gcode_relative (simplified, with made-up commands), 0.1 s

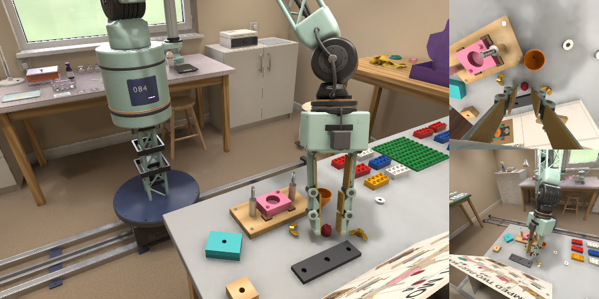R 1072 164 41, 31 -18 -93, 50 86 0, 40. Camera 1393 -244 500, -78 39 -49, 46 89 -3

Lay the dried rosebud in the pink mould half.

G91 G1 X0.0 Y0.0 Z0.0 A0.0 B0.2 C0.0 S17.7
